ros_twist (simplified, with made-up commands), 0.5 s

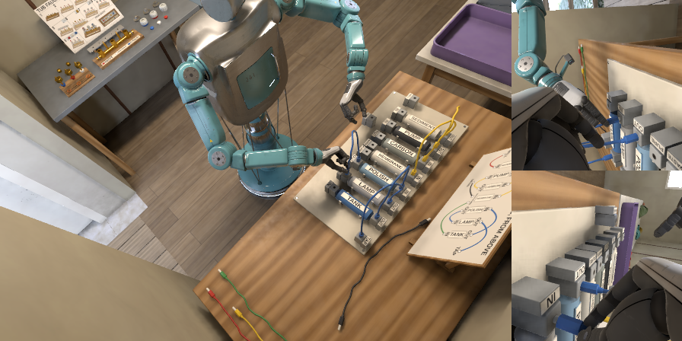R 599 -41 108, 76 14 -64, -19 98 0, 0, tips 15 37 125, 16 55 126, 7 44 68. L 518 139 169, 76 -15 -63, 18 98 -1, 18, tips 15 -24 124, 15 -70 126, 6 -43 74. Base. Camera 877 -517 1147, -46 21 -87, 69 70 -20

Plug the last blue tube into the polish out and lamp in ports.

right_twist: {linear: {x: -0.001, y: -0.011, z: -0.032}, angular: {x: 0.00, y: 0.00, z: 0.00}}
right_gripper: {position: 0.000}
right_thumb: {thumb_x: 0.000, thumb_y: 0.000, thumb_z: 0.000}
right_index: {index_x: 0.000, index_y: 0.000, index_z: 0.000}
right_middle: {middle_x: 0.000, middle_y: 0.000, middle_z: -0.008}
left_twist: {linear: {x: 0.000, y: 0.000, z: 0.000}, angular: {x: 0.00, y: 0.00, z: 0.00}}
left_gripper: {position: 0.018}
left_thumb: {thumb_x: 0.000, thumb_y: 0.000, thumb_z: 0.000}
left_index: {index_x: 0.000, index_y: 0.000, index_z: 0.000}
left_middle: {middle_x: 0.000, middle_y: 0.000, middle_z: 0.000}
cmd_vel: {linear: {x: 0.000, y: 0.000}, angular: {z: 0.000}}
